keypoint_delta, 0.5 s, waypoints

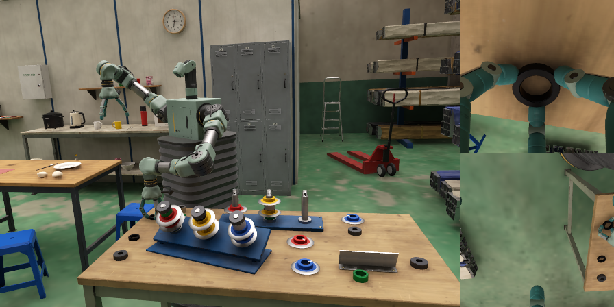R -642 185 1915, 0 100 0, 69 0 -73, 142, tips 0 -82 147, 71 41 147, -71 41 147. L -389 634 1594, 0 100 0, 53 0 -85, 39, tips 0 26 146, 25 -14 145, -24 -14 146. Base. Camera 647, -1 21 98, 100 5 0

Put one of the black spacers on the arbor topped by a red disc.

R500500500500500500500500500 L556446483492500513508500487t500476489i471517483m529517483 B500500500
